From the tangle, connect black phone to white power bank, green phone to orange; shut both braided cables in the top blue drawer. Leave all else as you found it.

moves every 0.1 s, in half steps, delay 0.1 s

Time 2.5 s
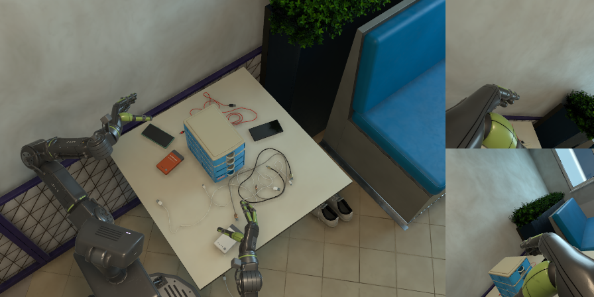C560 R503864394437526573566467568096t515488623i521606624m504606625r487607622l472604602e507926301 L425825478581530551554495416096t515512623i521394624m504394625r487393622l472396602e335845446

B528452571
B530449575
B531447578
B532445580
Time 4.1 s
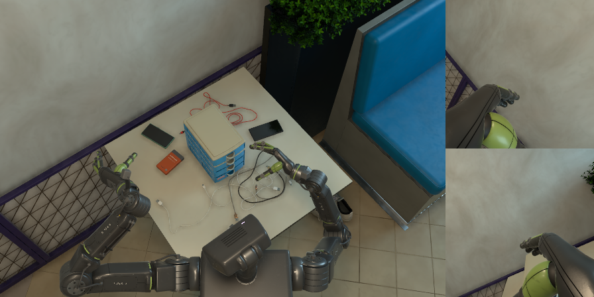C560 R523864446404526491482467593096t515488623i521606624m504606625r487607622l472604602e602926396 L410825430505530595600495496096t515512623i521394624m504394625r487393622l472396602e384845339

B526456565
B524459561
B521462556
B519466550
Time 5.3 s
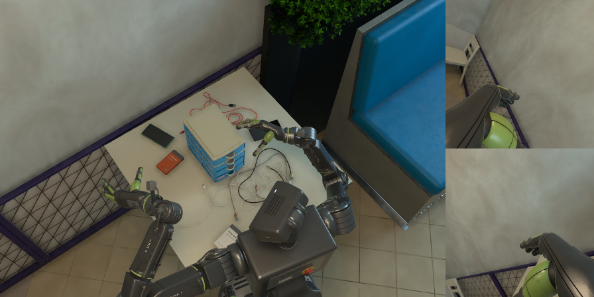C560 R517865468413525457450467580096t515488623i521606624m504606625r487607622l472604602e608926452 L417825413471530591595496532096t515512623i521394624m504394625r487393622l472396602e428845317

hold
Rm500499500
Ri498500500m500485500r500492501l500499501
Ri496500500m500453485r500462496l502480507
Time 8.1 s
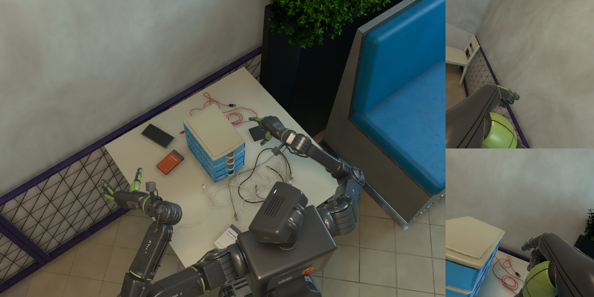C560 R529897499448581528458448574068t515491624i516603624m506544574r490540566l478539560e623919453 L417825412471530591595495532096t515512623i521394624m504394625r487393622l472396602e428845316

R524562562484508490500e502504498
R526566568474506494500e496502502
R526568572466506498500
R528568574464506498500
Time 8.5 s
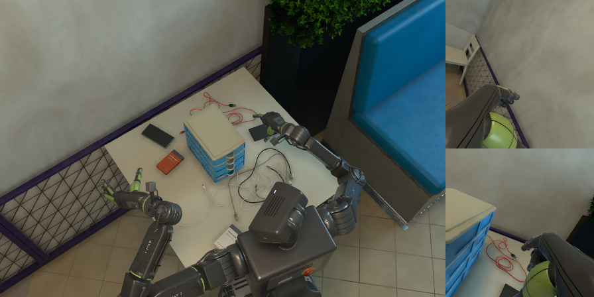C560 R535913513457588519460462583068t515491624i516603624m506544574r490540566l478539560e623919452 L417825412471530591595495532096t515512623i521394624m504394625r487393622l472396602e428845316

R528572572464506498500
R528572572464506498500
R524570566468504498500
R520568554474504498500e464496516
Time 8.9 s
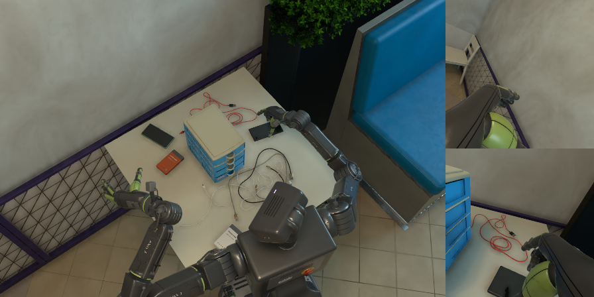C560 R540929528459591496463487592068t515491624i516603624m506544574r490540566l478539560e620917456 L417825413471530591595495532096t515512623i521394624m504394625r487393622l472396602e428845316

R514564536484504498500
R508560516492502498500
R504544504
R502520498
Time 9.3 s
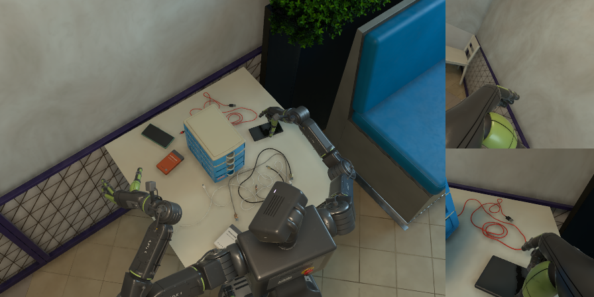C560 R543941534460591487464498593068t515491624i516603624m506544574r490540566l478539560e614917458 L417825413471530591595495532096t515512623i521394624m504394625r487393622l472396602e428845316

hold
R502498500
hold
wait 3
R500494500
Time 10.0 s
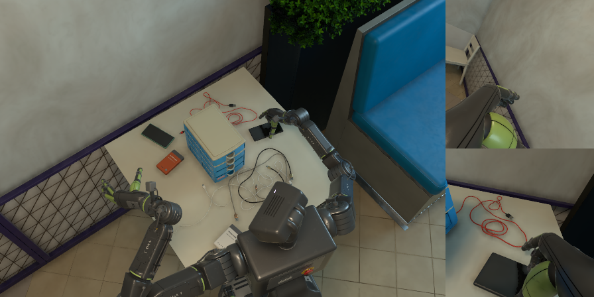C560 R543944534460591487464498593068t515491624i516603624m506544574r490540566l478539560e614918457 L417825413471530591595495532096t515512623i521394624m504394625r487393622l472396602e428845316

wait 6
R502498498
hold
hold
hold
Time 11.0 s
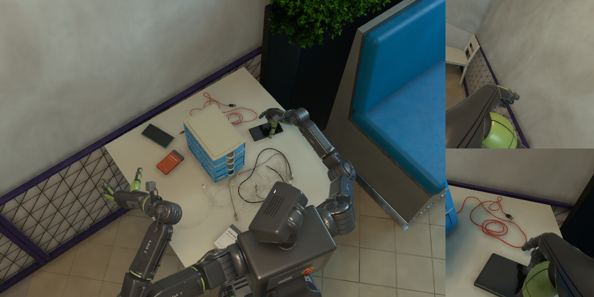C560 R543943534460591487464498593068t515491624i516603624m506544574r490540566l478539560e614917457 L417825413471530591595495532096t515512623i521394624m504394625r487393622l472396602e428845316

hold
R506512500t500502501i499499501
R510526498
R508532498
R504528498
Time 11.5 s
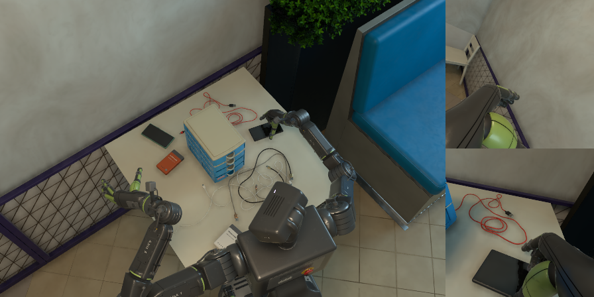C560 R544947534460591487464498593065t515492624i515601625m506544574r490540566l478539560e615918457 L417825413471530591595495532096t515512623i521394624m504394625r487393622l472396602e428845316

R502526500500502502500
R502522500
R502514498500500500500
Rt499506500i500497500
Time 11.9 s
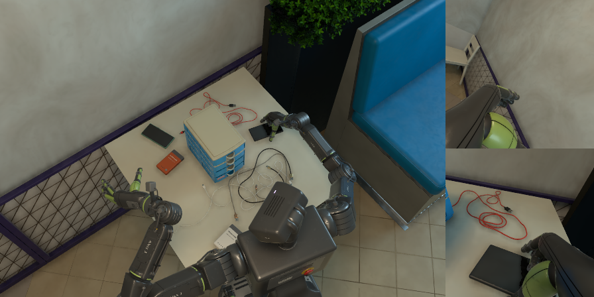C560 R544951535459590487465497594065t516491624i515600626m506544574r490540566l478539560e615920456 L417825412471530591595495532096t515512623i521394624m504394625r487393622l472396602e428845316

Rt498512500i500491500
hold
Rt498515501
Rt498515500i500491499
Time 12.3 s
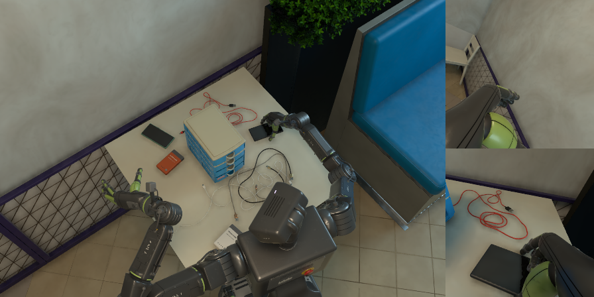C560 R544950534459590487465498594057t517496624i515593626m506544574r490540566l478539560e614920456 L417825412471530591595495532096t515512623i521394624m504394625r487393622l472396602e428845316

Rt497515501i500501500
Rt497515500
Rt496504500i500498500
Rt497510500i501488500m500500499r500500499l500500499
Rt497517500i501481500m500500497r500500497l501500497
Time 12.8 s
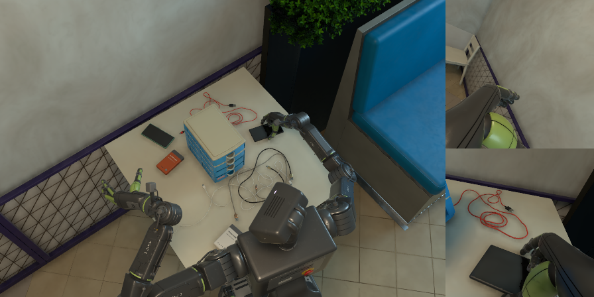C560 R544950534459590486465498594050t519503624i515592626m506544574r490540566l478539560e615920456 L417825412471530591595495532096t515512623i521394624m504394625r487393622l472396602e428845316

Rt498523499i501479499
Ri501482499m500500497r500500497l501501497
Rt498523499i501482498m500500497r500500497l501501497
Rm500500497
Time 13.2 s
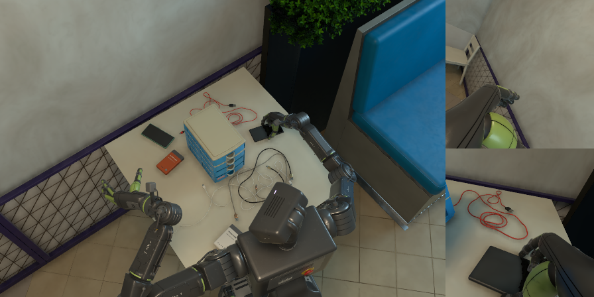C560 R544950534459590487465498594046t519504624i516585626m506544570r490540562l479540556e615920456 L417825412471530591595495532096t515512623i521394624m504394625r487393622l472396602e428845316

Rt497523499m500500497r500500497l500500498
R500512500m500500497r500501497l500500498
R500504500
R500494500m500500497r500501497l500501498
R500478500e500498500
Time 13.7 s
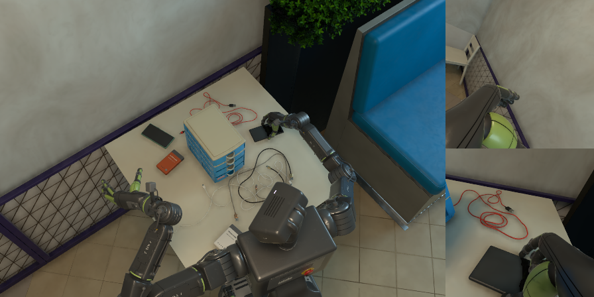C560 R544950534460590486465498594045t518504624i515586625m506544567r490541559l479540553e615920456 L417825412471530591595495532096t515512623i521394624m504394625r487393622l472396602e428845316

R502460500t499522499i501481499m500500497r500501498l500501498e500494504
R500442500
R502438500t501519497i501482497m500501498r500501499l500501499
R502458498t499493501i499508501m500500508r500499507l501498506
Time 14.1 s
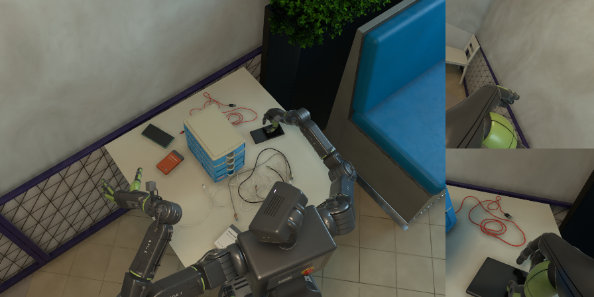C560 R544943534460591487465498594018t516523624i516569625m506544564r490542556l478541551e615918457 L417825413471530591595495532096t515512623i521394624m504394625r487393622l472396602e428845316

R502484498
Rm500500507
Rm500500505
Rr500500502l500500502
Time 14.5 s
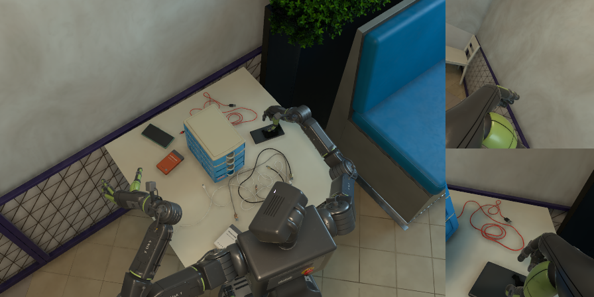C560 R544938534460591487465498594028t515517625i515577626m506544571r490541563l479539557e615916458 L417825413471530591595495532096t515512623i521394624m504394625r487393622l472396602e428845316

hold
R502502498t500488500i500512500r500500502l500500502
R502506496t500476500i500524500
R504508496
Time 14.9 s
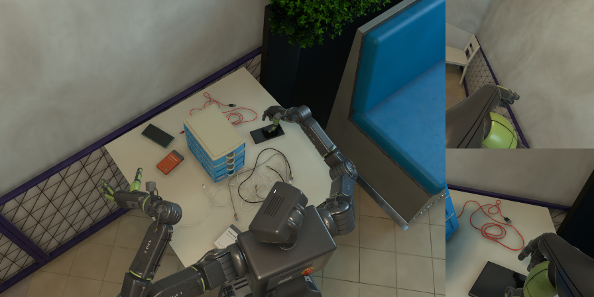C560 R544939534460591487465498594038t515511625i515583626m506544574r490541565l479539559e615916458 L417825413471530591595495532096t515512623i521394624m504394625r487393622l472396602e428845316

R504508496
R504508496
R504508496
R504508498
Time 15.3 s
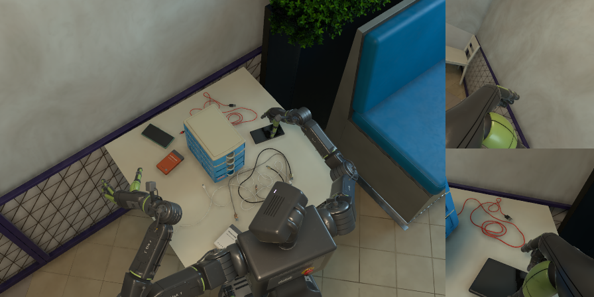C560 R545941533460591487465498594064t515493624i515600626m506544574r490541566l479539559e616917457 L417825413471530591595495532096t515512623i521394624m504394625r487393622l472396602e428845316

R502508498
R502510496
R504510496
R504508496
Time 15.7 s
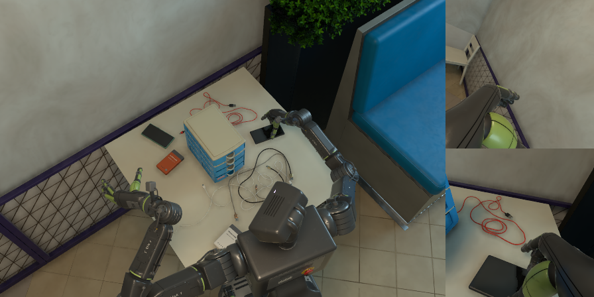C560 R545943532460591487465498594064t515492624i515600626m506544574r490541566l479539559e617918456 L417825413471530591595495532096t515512623i521394624m504394625r487393622l472396602e428845316

R504508496
R502508496
R502508496
R502510496
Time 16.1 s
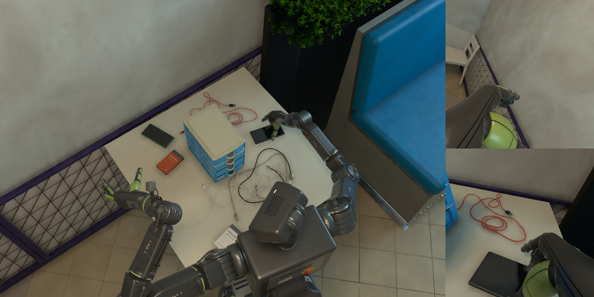C560 R546945532460591487465498594064t515492624i515600626m506544574r490541566l479539559e618919455 L417825413471530591595495532096t515512623i521394624m504394625r487393622l472396602e428845316

R504510496
R504512496
R502514498
R500518498
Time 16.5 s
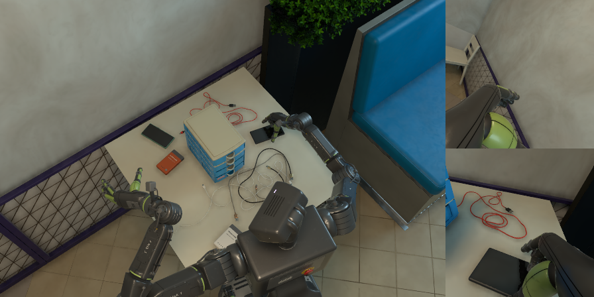C560 R546947531460591487465498594064t515492624i515600626m506544574r490541566l479539559e618920454 L417825413471530591595495532096t515512623i521394624m504394625r487393622l472396602e428845316

R500520500
R502514500
hold
hold
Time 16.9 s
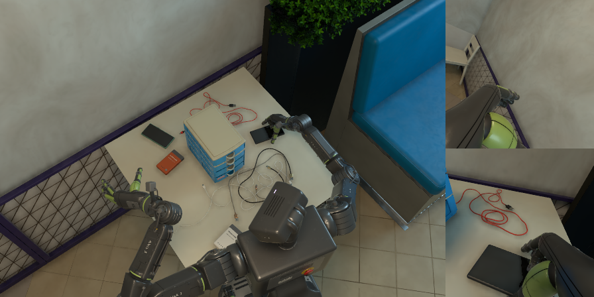C560 R546951531459590487465498594065t516492624i515600626m506544574r490541566l479539559e618921454 L417825412471530591595495532096t515512623i521394624m504394625r487393622l472396602e428845316

R500506498
R500508498t499506500i500496500
Rt499512500i500490500
Rt499513500
Rt499515501
Rt498515500i500492499
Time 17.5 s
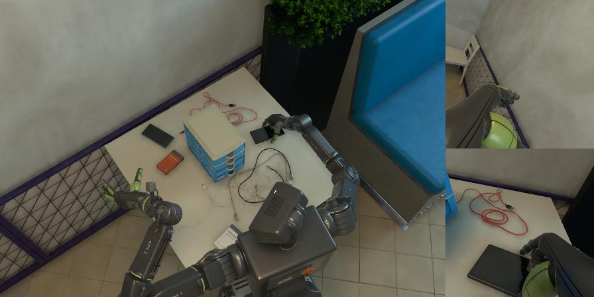C560 R546950531460590487465498594059t517494624i515593627m506544574r490541566l479539559e618920454 L417825412471530591595495532096t515512623i521394624m504394625r487393622l472396602e428845316

Rt498515501i500489500
Rt497515500i500501500
Rt497506500i500498500
Rt497514500i500490500m500500498r500500498l500500498
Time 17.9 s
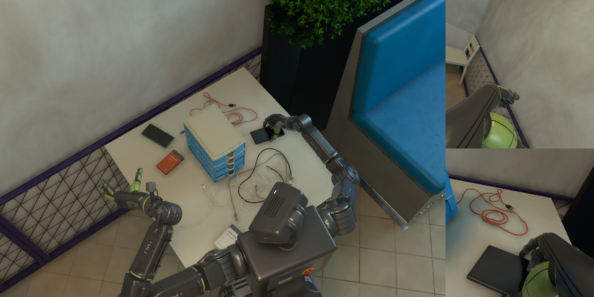C560 R546950531459590486465498594047t518503624i515587626m506544574r490541566l479539559e618920454 L417825412471530591595495532096t515512623i521394624m504394625r487393622l472396602e428845316

Rt498519500i501480499m500500497r500500497
Rt498521500i501480499m500500497l501500497
Rt498523499m500500497r500500497l501501497
Rm500500497r500500497
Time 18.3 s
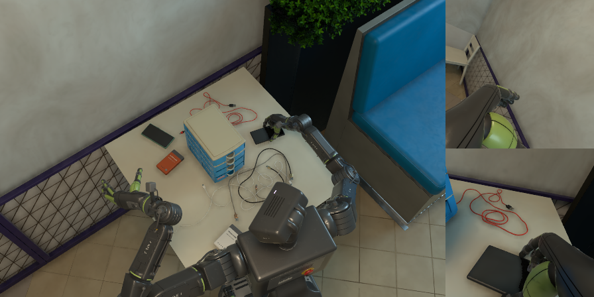C560 R546950531459590487465498594046t518504624i515585626m506544572r490541563l479539557e618920454 L417825412471530591595495532096t515512623i521394624m504394625r487393622l472396602e428845316

Rm500500497l500500498
Rm500500497r500500497l500500498
Rt498517499i501486499
R502510498504500500500t499506500i500495500m500500501r500501500l500501500
R502510498506500502500t500499500i500501500r500500502l500500501
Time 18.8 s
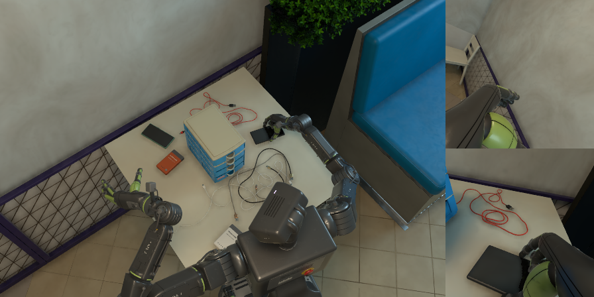C560 R546950531459590487465498594046t518504624i515585626m506544567r491541559l479540554e618920454 L417825412471530591595495532096t515512623i521394624m504394625r487393622l472396602e428845316

R502510496508500502500t500497500i500503500
Rt496505500i501498500m500500506r499499506l500499505
R500510496504500500500t495512500i501489500m500500503r499500504l500499503
Rt495519500i501481499m500500499r500501500l500501500
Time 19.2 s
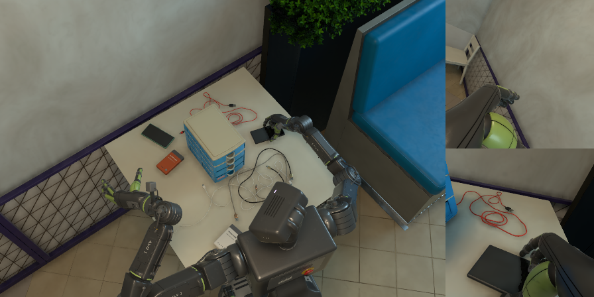C560 R546950531458590490465494593047t520503624i515588626m506544570r490540562l479539555e619921453 L417825412471530591595495532096t515512623i521394624m504394625r487393622l472396602e428845316

R500512498t496522499i501480498r500500497l501501497
Rt497522499m500500497r500500497
R500514498502500500500t497521499i501483499m500500497r500500497l501501498
Rt497514500i500491500m500500497l500500498
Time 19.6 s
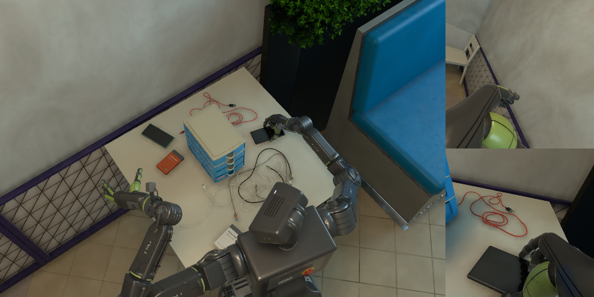C560 R546950531458590491465494593044t518504624i515584625m506544569r490540562l479540555e619921452 L417825412471530591595495532096t515512623i521394624m504394625r487393622l472396602e428845316

R502516500t498512500i500495500r500501498l500501498
Ri500493500m500501499l500500499
Rt498509500i500494500
R502514502496500496500t499503500i500498500m500500501
